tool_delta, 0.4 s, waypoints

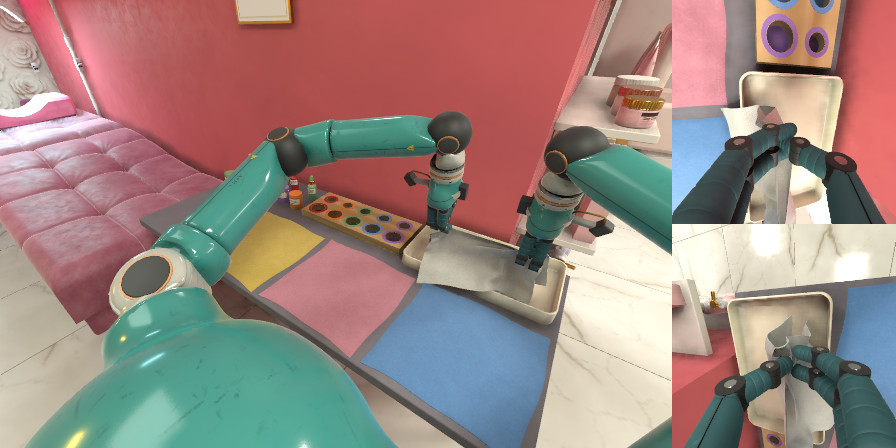R 369 386 466, 18 95 24, -58 30 -75, 0, tips 0 1 142, 12 17 145, -12 14 145. L 227 388 568, 18 95 24, 59 -30 75, 0, tips 0 1 141, 12 5 143, -12 6 143. Base. Camera 503, -1 55 83, 100 2 0

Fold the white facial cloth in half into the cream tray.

R500475534502500500500t500520487i500480492m500482493 L501525534498500499500t500484489i500514491m500514491 B500500500
